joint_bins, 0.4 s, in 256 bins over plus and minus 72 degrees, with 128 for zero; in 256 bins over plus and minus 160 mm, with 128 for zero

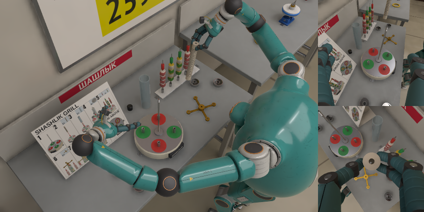R joints 88 63 -24 111 -87 100 -64, 460 -148 450, 44 37 -82, 67 -74 2, 18, tips 0 -18 145, 12 17 146, -12 16 146. L joints 80 69 -34 48 -45 103 -163, 545 334 407, 6 -88 -47, -100 -7 0, 126, tips 0 75 145, 12 -74 147, -12 -74 147. Torso joints 473. Base. Camera 91 804 1334, 31 -51 -80, -86 -51 0

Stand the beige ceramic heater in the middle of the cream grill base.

158 112 109 109 129 127 133 6 128 128 128 128 128 128 128 128 128 128 129 128 129 128 128 129 255 128 128 128 128 128 128 128 128 128 127 128 128 128
